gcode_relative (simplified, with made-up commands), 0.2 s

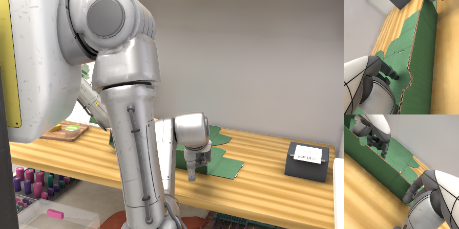R 420 -343 36, 14 -1 -99, 99 -10 14, 30, tips 14 19 123, 16 83 124, 7 47 80, -11 44 71. L 582 -193 12, 26 12 -96, -48 88 -2, 75, tips 9 11 133, 16 -114 134, 7 -47 80, -11 -43 71. Base. Camera -566 -444 540, 93 16 -31, 18 -98 3

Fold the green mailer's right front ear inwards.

T1 G91 G1 X25.8 Y-8.2 Z-3.2
T2 G91 G1 X0.0 Y0.0 Z0.0 A0.0 B0.0 C0.0 S60.1
T2 M100 (thumb) 1.1 -1.7 0.3
T2 M100 (index) 1.0 1.2 0.2
